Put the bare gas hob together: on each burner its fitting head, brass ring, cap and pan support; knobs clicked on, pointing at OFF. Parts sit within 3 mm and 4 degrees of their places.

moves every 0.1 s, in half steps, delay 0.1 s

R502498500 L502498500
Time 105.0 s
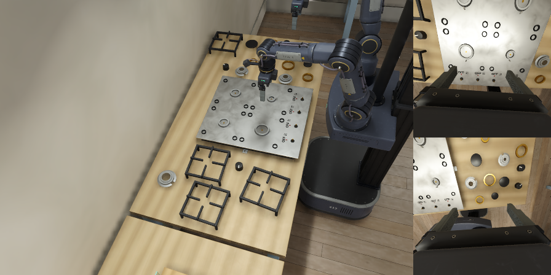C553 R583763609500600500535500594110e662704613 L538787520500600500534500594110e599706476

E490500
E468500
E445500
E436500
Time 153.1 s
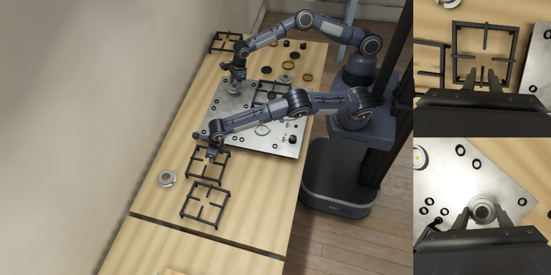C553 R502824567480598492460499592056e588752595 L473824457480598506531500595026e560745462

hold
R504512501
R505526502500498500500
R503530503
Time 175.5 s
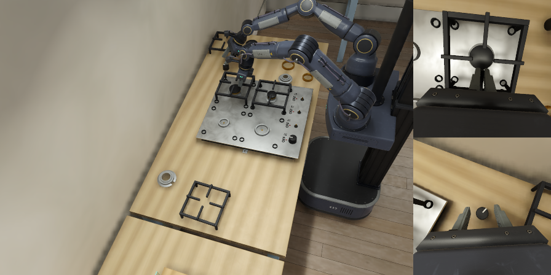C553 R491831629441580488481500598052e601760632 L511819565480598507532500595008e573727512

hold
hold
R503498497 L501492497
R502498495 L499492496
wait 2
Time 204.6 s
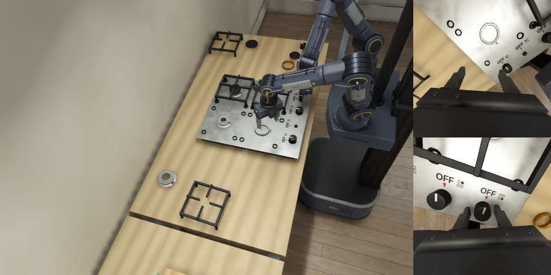C553 R588834547500600500493500600052e616715588 L537799481500600500591500541074e605708461

R503500503
hold
hold
R504470505 L518502525500498500500
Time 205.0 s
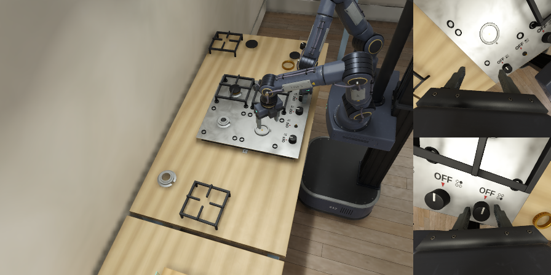C553 R588835547500600500493500600052e616715589 L537799481500600500591500541074e605708461

R504440516499500503525e538478541 L534508553500496500500
R504440547499502509500e561470556 L546510573500494500500
R506452581499504515500e581466560 L552512583500494500500
R506468598499504522500e589470557 L553514587500494500500
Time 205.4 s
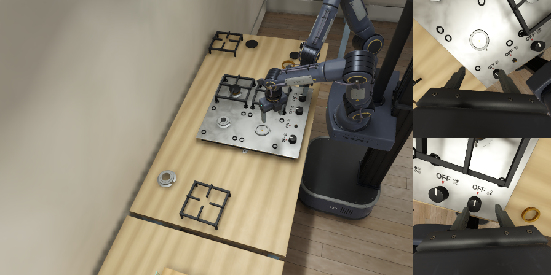C553 R588825552497600500494500600057e624711596 L542800491500600500590500543074e607707462

R507480606498504524500e589476553 L556514588500494500500
R506488611498504524500 L557516592500494500500
R506490611500504523500 L557516592500494500500
R506492611500504523500 L554516591500494500500
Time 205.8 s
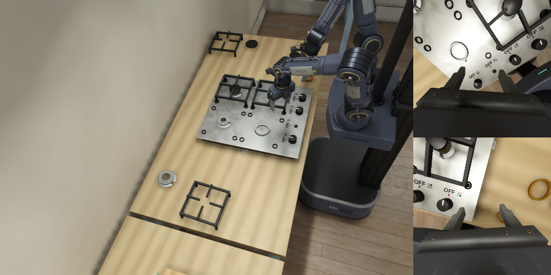C553 R589820577478597499497501600077e644705608 L555804513500600500588501548074e605706464

R506494611500504523500 L556516588502492499500
R508498610501506525500 L556518588502492499500e457510535
R507498608503506525500 L553518587502494499500
R506498587502504518500 L545514571500496500500
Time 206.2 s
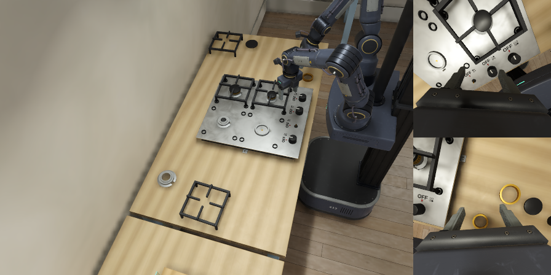C553 R590819598462593499500501600077e660704613 L566808530500600500585501552074e597708471

R504500563500502513500 L533508550500496500500
R504500552500502511500 L528508541502496499500
R503500550502502510500 L524510538502496499500
R504502547502502510500 L522508537
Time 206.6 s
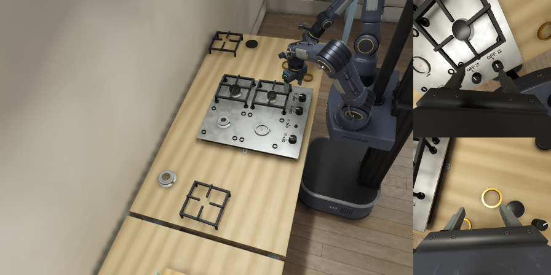C553 R591820616451587500502501600077e666705615 L574811544500600500583500555074e591709480

R504504541502502510500 L521506533500498500500
R504504539501502508500 L522506530500498500500
R503504537501502508500 L522506530500498500500
R506504538501502508500 L520508531502498499500
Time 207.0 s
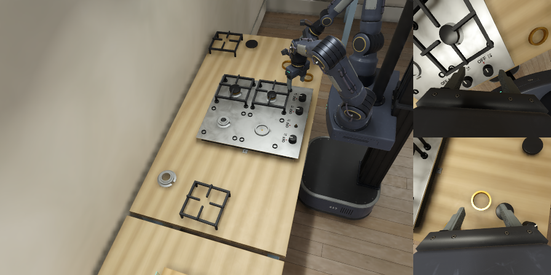C553 R592821625445584502503500600077e669707620 L579812552500600500583500556074e588710486

R506506540502502510500 L521508533502496499500
R506518557501502515500 L534514553500496500500
R505530573501504519500 L547520577500494500500
R506540562500504517500 L554526589500494500500
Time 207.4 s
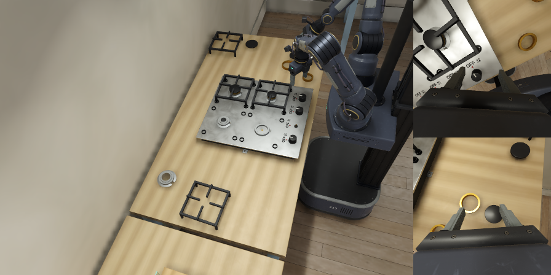C553 R592823633439580503504500600077e675713630 L583814559500600500581500558074e586712495

R504540535500502513500e515556558 L555528586500494500500
R502526512e504534535 L554530585500494500500e500530594
R503508503501502502500 L551532581503494501500e507534589
L546536575503494501500
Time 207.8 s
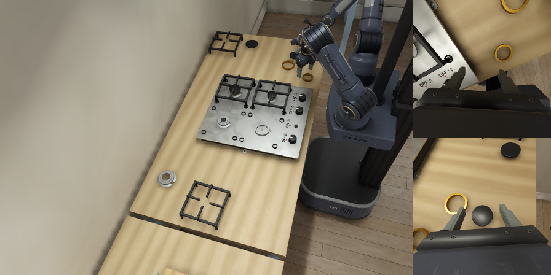C553 R593831643432573504506500600077e679725643 L596822581500600499578501563074e586717516

L543540565502494499500
L530542548502494499500
L518538527
L510522511
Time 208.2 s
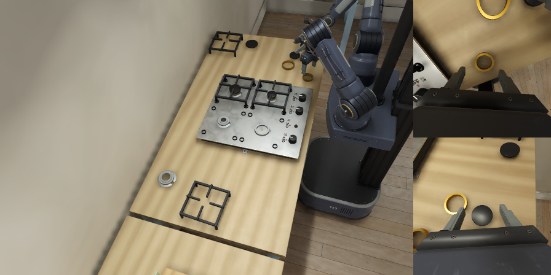C553 R593831643432573504507500600077e679725642 L604831594500600500575500566074e589724532

hold
L499498498500500500500
hold
hold
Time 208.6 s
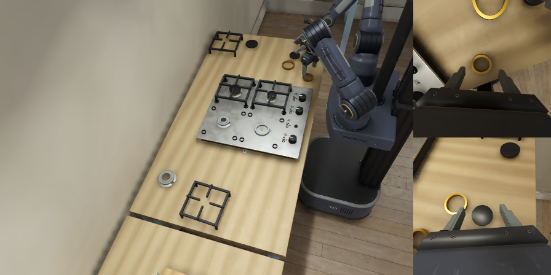C553 R593831643432573504507500600077e679725642 L604832595500600500575500566074e589726535

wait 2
R501498496
R500498494 L501500496
hold
L501498496
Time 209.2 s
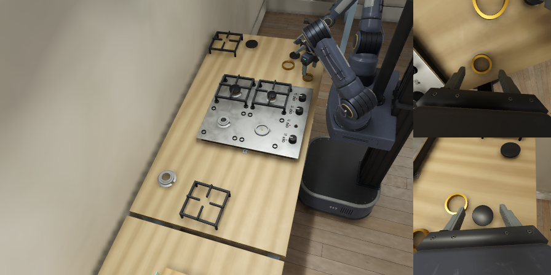C553 R593831642432573504506500600077e679725642 L604833595500600500575500566074e589726535

R499498498
hold
R501498497 L501514497
L501546497
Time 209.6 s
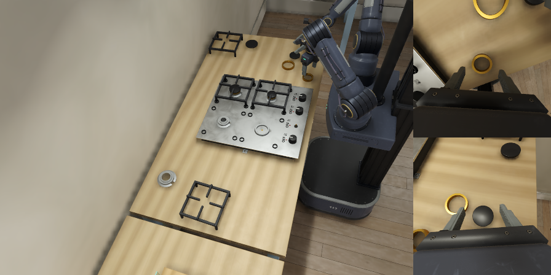C553 R592831642432573504506500600077e679725642 L604833595500600500575500566074e589726534

L501560496
L501546496
L501526497
L501518497
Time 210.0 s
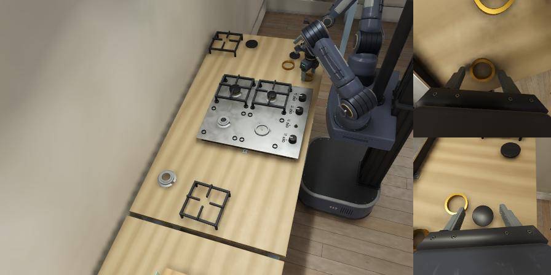C553 R593831642432573504507500600077e679725642 L604843594500600499575500566074e589731539

L499512498
hold
L502500499
L501498497502500499468
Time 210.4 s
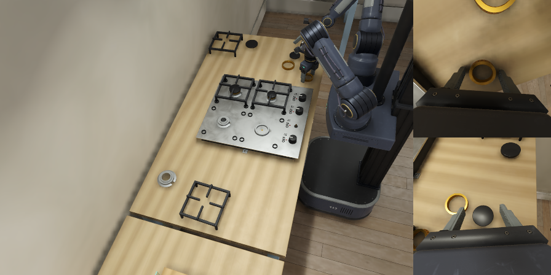C553 R593831642432573504507500600077e679724642 L604845594500600500575500566074e589732540

L501498497
hold
hold
hold
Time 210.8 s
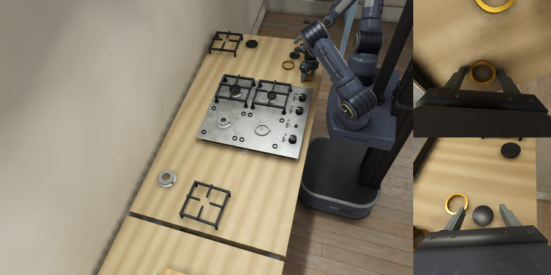C553 R593831642432573504507500600077e679724642 L604845594500600500575500566072e588732540

hold
hold
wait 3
L496468495
L490436491
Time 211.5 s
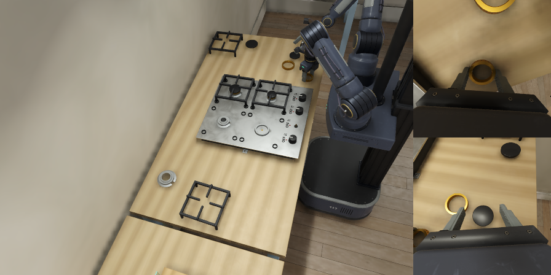C553 R593831642432573504507500600077e679725642 L604845594500600500575500566056e588732540

L473418480e486462445
L457414469e480462433
L437422457e476466423
L426436448e478474423
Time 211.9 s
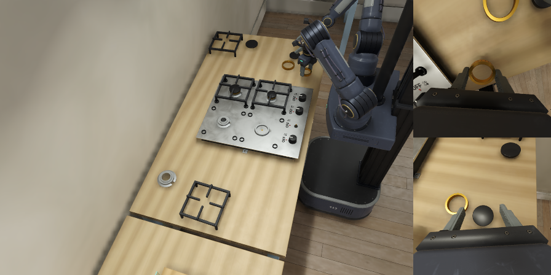C553 R593831642432573504506500600077e678724642 L598830591500600501575499566056e586724529

L419452442e477482425
L414462440
L409470437
L409476437
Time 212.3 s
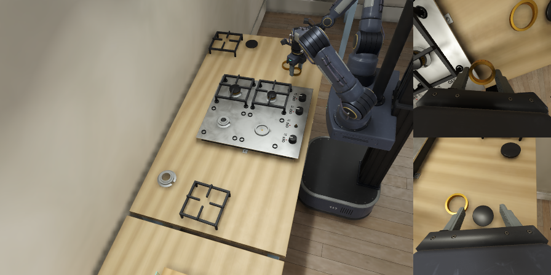C553 R593831642432573504506500600077e679725642 L581819579501600500575499566056e581719512

L407482438
L406486436
L406490436
L409494437
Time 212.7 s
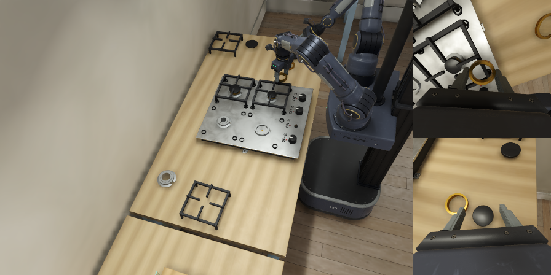C553 R593831642432573504507500600077e679725642 L563815568501600500575499566056e578719499

L409498437
L406498436
L406498434e475522467
L406500436e474526469
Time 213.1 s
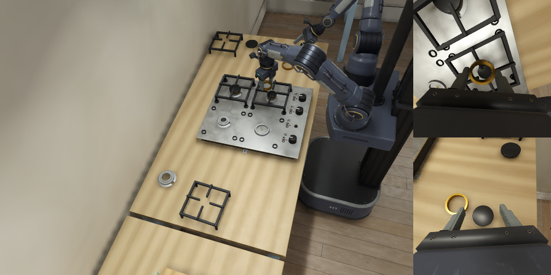C553 R592831642432573504507500600077e679725642 L540814553501600500575499566056e574721490

L406502436
L409504437
L406506436
L409508437
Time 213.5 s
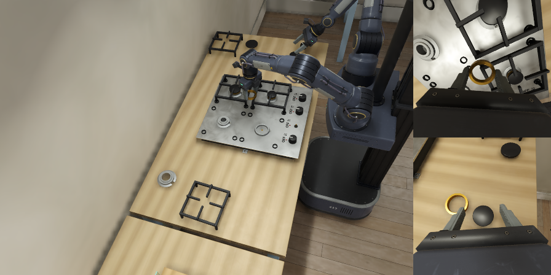C553 R592831642432573504507500600077e679725642 L520815539501600500575499566056e568727485

L412510439
L409514437
L415520442
L429526451
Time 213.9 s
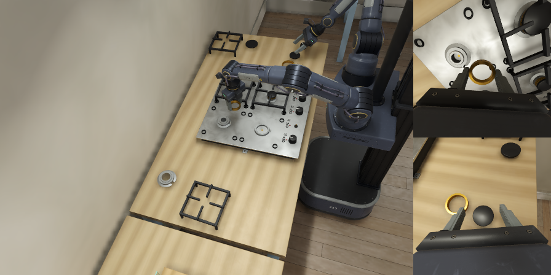C553 R592831642432573504507500600077e679725642 L499817526501600500575499566056e561736483

L448532463
L468534477
L485522488
L497506497
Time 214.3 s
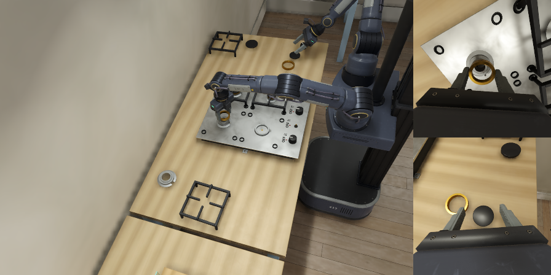C553 R592831642432573504507500600077e679725642 L487824517501600500575499566056e555746483

hold
hold
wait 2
L503496501
hold
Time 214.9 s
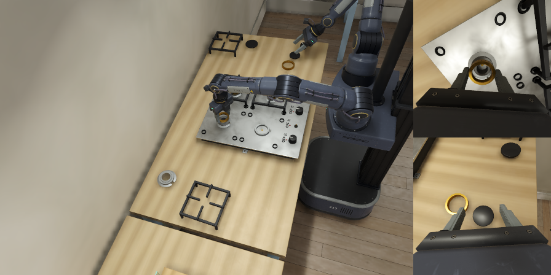C553 R592831642432573504507500600077e679725642 L487825517500600500575500566056e555747484

hold
L502498499
hold
R502504499 L502500499
R499530498 L502508499
R499554498 L503516497
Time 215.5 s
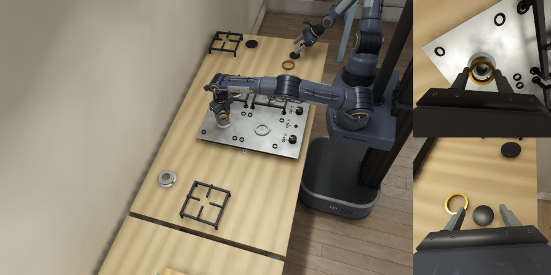C553 R592832642432573504507500600077e679725643 L487826518500600500575500566056e555747484

R499552498 L501518497
R502534499 L502514499
R504520499 L502508499
R504514499 L503506497
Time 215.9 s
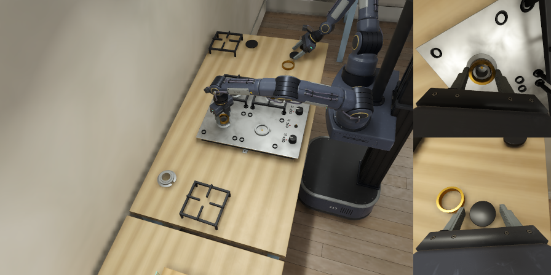C553 R592842642432573504507500600077e672732650 L487829517500600500575500566056e554748484

R502508499
hold
hold
R502498499500500500468 L502500499500498500517
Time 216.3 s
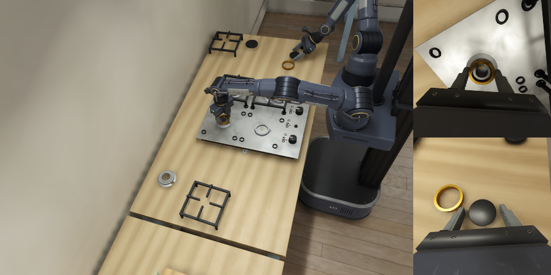C553 R592844642432573504506500600077e671734651 L487830517500600500575500566056e554749484

hold
hold
hold
hold
